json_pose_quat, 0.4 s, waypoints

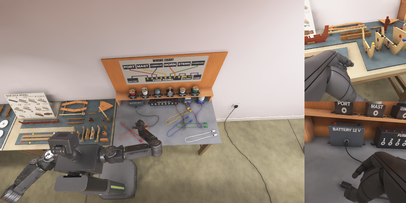R 434 -323 64, 21 53 -82, 93 -37 0, 15, tips 12 20 105, 13 58 105, 6 36 62, -8 34 56, -18 33 50. L 170 391 77, 10 -56 -82, -99 -17 0, 60, tips 13 11 103, 13 -88 104, 5 -37 63, -8 -34 55, -18 -32 50. Base. Camera -168 -559 1538, 50 5 -87, -1 -100 -6
{"right": {"position": [0.434, -0.323, 0.064], "rotation": [0.169, -0.789, -0.536, -0.249], "gripper": 0.015, "thumb": [0.012, 0.020, 0.105], "index": [0.013, 0.058, 0.105], "middle": [0.006, 0.036, 0.062], "ring": [-0.008, 0.034, 0.056], "little": [-0.018, 0.033, 0.050]}, "left": {"position": [0.170, 0.391, 0.077], "rotation": [0.193, 0.729, -0.616, 0.229], "gripper": 0.060, "thumb": [0.013, 0.011, 0.103], "index": [0.013, -0.088, 0.104], "middle": [0.005, -0.037, 0.063], "ring": [-0.008, -0.034, 0.055], "little": [-0.018, -0.032, 0.050]}, "base": [0.000, 0.000, 0.000]}

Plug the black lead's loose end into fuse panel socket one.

{"right": {"position": [0.457, -0.317, 0.019], "rotation": [0.165, -0.797, -0.523, -0.251], "index": [0.013, 0.059, 0.105], "little": [-0.018, 0.033, 0.049]}, "left": {"thumb": [0.013, 0.010, 0.103], "index": [0.013, -0.089, 0.104], "middle": [0.005, -0.036, 0.063], "ring": [-0.009, -0.034, 0.055]}}
